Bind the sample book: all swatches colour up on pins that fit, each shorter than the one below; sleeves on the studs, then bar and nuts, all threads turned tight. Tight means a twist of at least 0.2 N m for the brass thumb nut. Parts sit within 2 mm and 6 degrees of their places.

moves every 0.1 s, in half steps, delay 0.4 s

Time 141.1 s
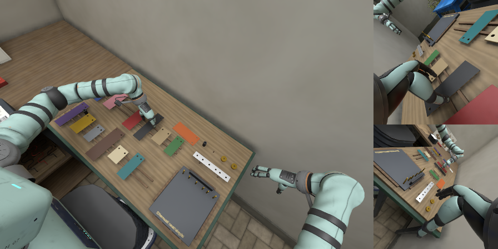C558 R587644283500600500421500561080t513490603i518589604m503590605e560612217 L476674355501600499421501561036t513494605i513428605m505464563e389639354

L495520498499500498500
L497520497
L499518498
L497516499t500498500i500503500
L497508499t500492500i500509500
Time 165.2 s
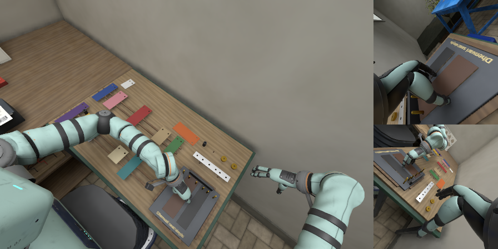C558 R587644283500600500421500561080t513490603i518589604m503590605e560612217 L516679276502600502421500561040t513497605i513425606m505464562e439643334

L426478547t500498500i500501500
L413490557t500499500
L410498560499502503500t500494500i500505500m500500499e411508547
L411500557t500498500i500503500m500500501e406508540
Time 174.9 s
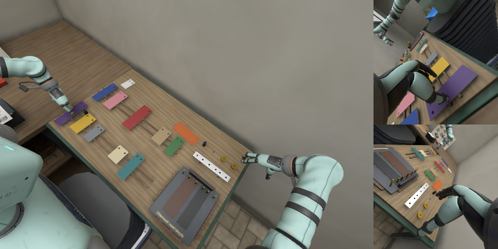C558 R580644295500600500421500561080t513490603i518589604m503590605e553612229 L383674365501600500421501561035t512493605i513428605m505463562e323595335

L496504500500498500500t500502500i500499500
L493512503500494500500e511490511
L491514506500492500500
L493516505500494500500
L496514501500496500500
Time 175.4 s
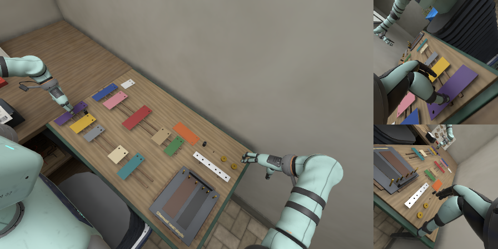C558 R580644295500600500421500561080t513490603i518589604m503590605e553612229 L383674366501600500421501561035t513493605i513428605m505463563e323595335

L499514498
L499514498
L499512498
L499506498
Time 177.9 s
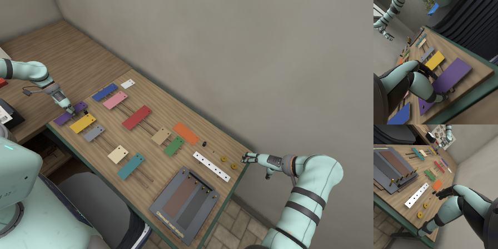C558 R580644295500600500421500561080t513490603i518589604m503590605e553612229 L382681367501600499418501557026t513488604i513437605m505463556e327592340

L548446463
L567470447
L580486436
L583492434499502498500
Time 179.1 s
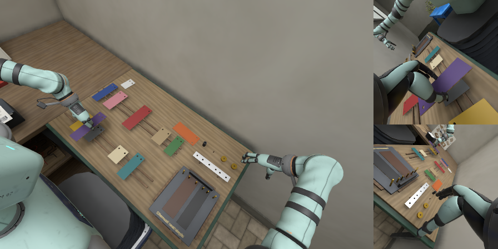C558 R580644295500600500421500561080t513490603i518589604m503590605e553612229 L417665340500600500418500557026t513488604i512437605m505463553e332592345

L526496474e518558527
Re500500506 L525496477499500498500e513582523
L537496468499500498500e528618527
L562494451e573646537
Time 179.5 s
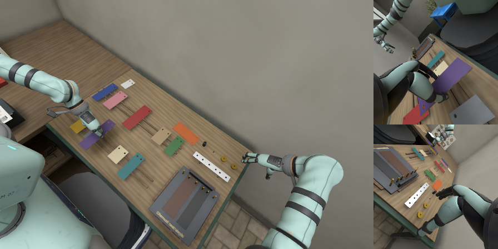C558 R580644295500600500421500561080t513490603i518589604m503590605e553612229 L427665332500600500419501558026t513488604i512437605m505463553e341595354

L580492442501498497500e611616539
L584492436e630570534
L585492433e637544524
L583492434
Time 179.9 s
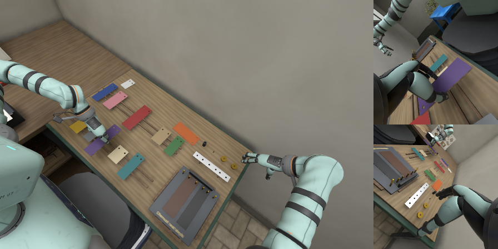C558 R580643295500600500421500561080t513490603i518589604m503590605e553612229 L435665325500600499419500559026t513488604i512437605m505463553e346613360

L581492433499502498500
L578492432
L581492433501502497500
L582492435e617504468
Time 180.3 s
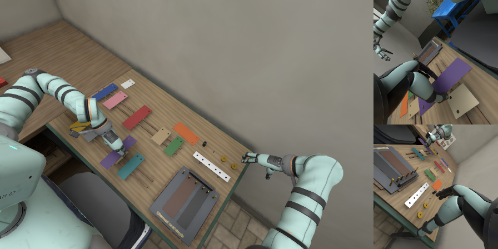C558 R580644295500600500421500561080t513490603i518589604m503590605e553612229 L454664312500600499419501558026t513488604i512437605m505463553e373632367

L582494435e608504458
L580494436501502497500e600500453
L580494436e591496448
L580492436e587492443
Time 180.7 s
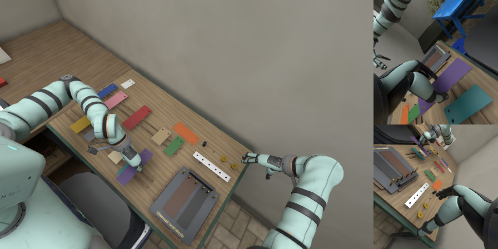C558 R580644295500600500421500561080t513490603i518589604m503590605e553612229 L473663297500600499419501559026t513488604i512437605m505463553e402634365

L580494436501502497500e581486439
L580494437e574478438
L580492437
L580494437501502497500
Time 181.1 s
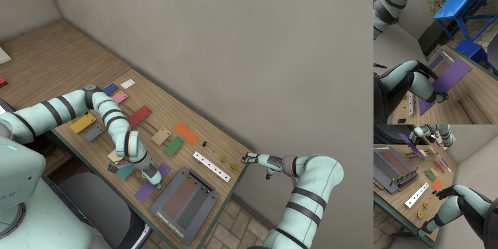C558 R580644295500600500421500561080t513490603i518589604m503590605e553612229 L491662283500600499420501560026t513488604i512437605m505463553e425634355

L574496442
L564498450e545474435
L548504463e531466455
L525514481e517474478
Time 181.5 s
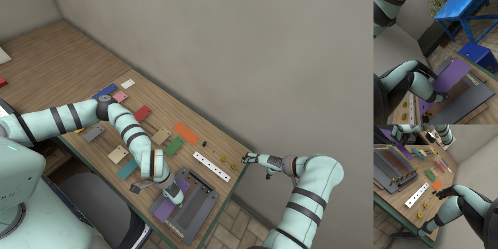C558 R580644295500600500421500561080t513490603i518589604m503590605e553612229 L510661269500600499420500560026t513488604i512437605m505463553e442630340

L509516496t500484497m500499499e506486493
Le500492500
hold
hold
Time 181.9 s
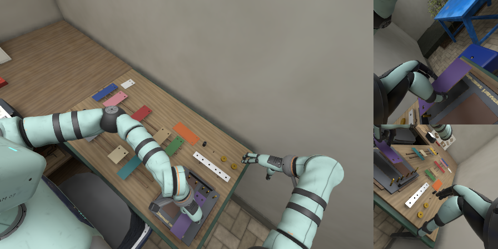C558 R580644295500600500421500561080t513490603i518589604m503590605e553612229 L522662258500600499421500561026t513488604i512437605m505463553e452624326

hold
hold
hold
hold
hold
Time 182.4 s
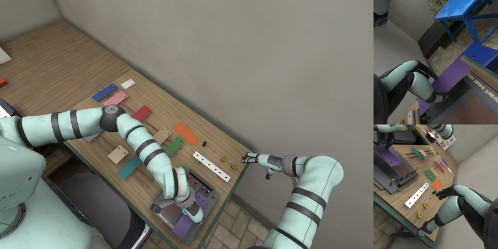C558 R580644295500600500421500561080t513490603i518589604m503590605e553612229 L523664258501600500421501561026t512488604i512437605m505462552e453622326

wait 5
L494498500
hold
hold
hold
L504500509
L510504520e499494503
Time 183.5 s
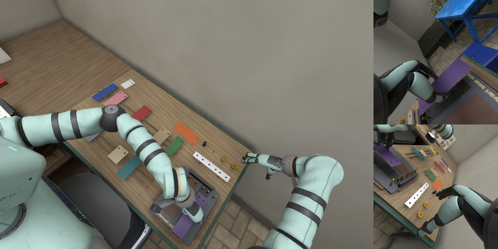C558 R580644295500600500421500561080t513490603i518589604m503590605e553612229 L523664259501600500421501561026t512488604i512437605m505462552e453622326

L518508527498500501500e501486504
L522510532e501486502
L520512533e501488502
L518514527500498500500e503490497
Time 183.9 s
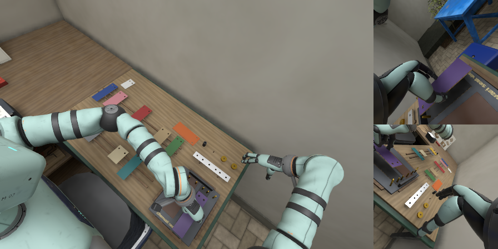C558 R580644295500600500421500561080t513490603i518589604m503590605e553612229 L524664260501600500421501561026t512488604i512437605m505462552e453622326

L509516516e503496497
L500514506e501500497
L499508503e500502496
hold
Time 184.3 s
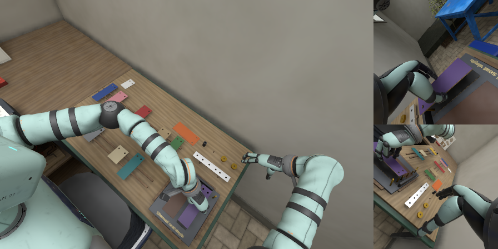C558 R580644295500600500421500561080t513490603i518589604m503590605e553612229 L529668267500600499421501561026t512488604i512437605m505462552e453619327

hold
hold
hold
hold
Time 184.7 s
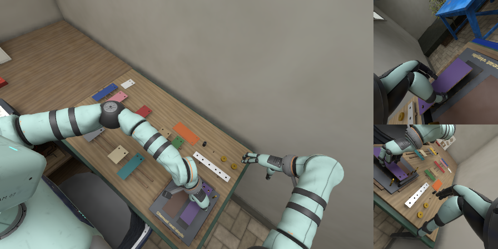C558 R580644295500600500421500561080t513490603i518589604m503590605e553612229 L530671269500600499420501560026t512488604i512437605m505462552e453618327

hold
L495500498502500499500
L495504498t502484497e503492497
L497504499501500497500e503488497
L498504501e503492497
L496506500e502496495
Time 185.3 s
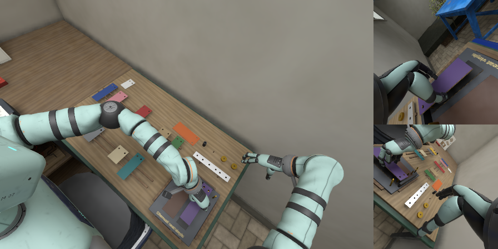C558 R580644295500600500421500561080t513490603i518589604m503590605e553612229 L530671269500600499420501560026t512488604i512437605m505462552e453618327

L496506500e502498495
hold
hold
hold
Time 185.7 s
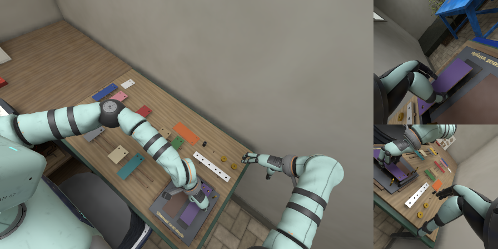C558 R580644295500600500421500561080t513490603i518589604m503590605e553612229 L530673268502600500420501560026t513488604i512437605m505462552e453616326

hold
hold
L497496499
Le504492494
hold
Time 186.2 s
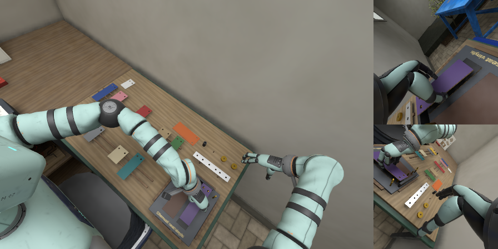C558 R580644295500600500421500561080t513490603i518589604m503590605e553612229 L530674268502600500420501560026t513488604i512437605m505462552e454615326

L498498501e504492494
hold
hold
hold
hold
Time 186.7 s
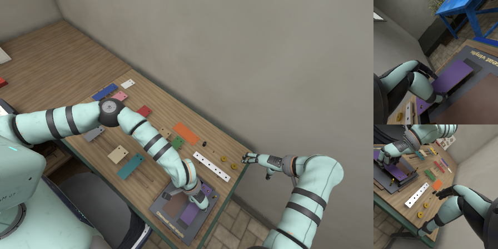C558 R580644295500600500421500561080t513490603i518589604m503590605e553612229 L530674268501600500420501560026t513488604i512437605m505462552e454614326

hold
hold
hold
L495506498
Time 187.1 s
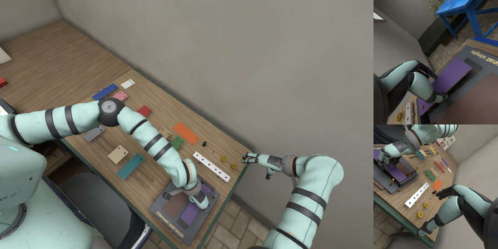C558 R580644295500600500421500561080t513490603i518589604m503590605e553612229 L531674268501600500420501560026t513488604i512437605m505462552e454612325

L497516497
L497520499500502500500
L496518500t501488499i502511498
L496510500t500496500i500504500
Lt500501500i500499500
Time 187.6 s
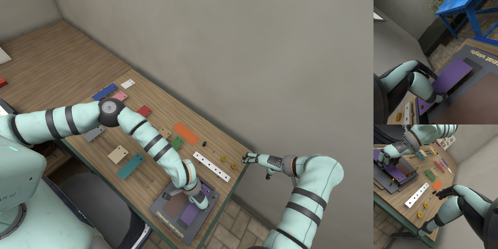C558 R580644295500600500421500561080t513490603i518589604m503590605e553612229 L530675268501600500420501560026t513488604i512437605m505462552e454613325

Lt500501500
Lt500502500i500498500
Lt500502500i500498500
Lt500503500i500497500
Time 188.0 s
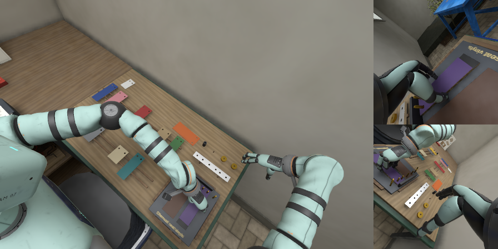C558 R580644295500600500421500561080t513490603i518589604m503590605e553612229 L530679268501600500421501561027t513489604i513436605m505462552e454616325

Lt500502500i500496500m500501502
Lt500501500m500501505
L497494499t500499500
L497480499m500500505
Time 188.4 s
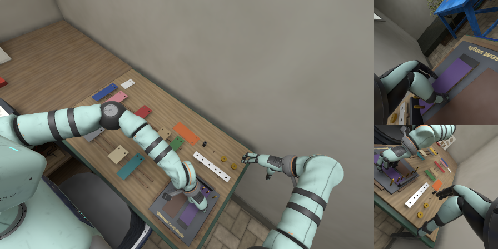C558 R580644295500600500421500561080t513490603i518589604m503590605e553612229 L530679268501600500421501561031t513491604i512434605m505462552e454616325

L496464500t500502500i500497500m500500505
L489450509t500508500i500491500m500500505
L479446523
L461462548m500500502
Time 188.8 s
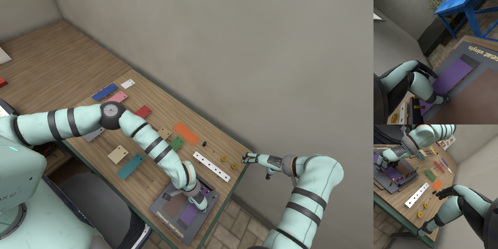C558 R580644295500600500421500561080t513490603i518589604m503590605e553612229 L531678268501600500421501561033t512492604i512431605m505463557e454616325

L444482574e455480574
L435494589e444486581
L433500590
L430502589
